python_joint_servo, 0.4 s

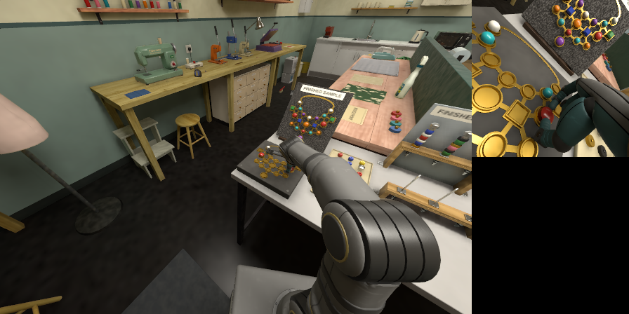R joints -24 7 -17 107 -35 41 65, 525 1 36, 1 0 -100, 82 -58 1, 10, tips 15 24 90, 15 54 92, 6 38 52. Torso joints 407. Base. Head 8 42. Camera 36 171 528, 73 10 -67, 14 -99 0
arm.servo_j([-0.413, 0.131, -0.290, 1.874, -0.608, 0.721, 1.134])
arm.gripper.move(0.010)
arm.move_thumb(0.015, 0.024, 0.090)
arm.move_index(0.015, 0.054, 0.092)
arm.move_middle(0.006, 0.038, 0.052)
torso.move(0.407)
base.move(0.000, 0.000, 0.000)
head.move(0.140, 0.731)

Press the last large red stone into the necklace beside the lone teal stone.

arm.servo_j([-0.409, 0.113, -0.285, 1.863, -0.596, 0.750, 1.109])
arm.gripper.move(0.014)
arm.move_thumb(0.015, 0.021, 0.090)
arm.move_index(0.015, 0.057, 0.092)
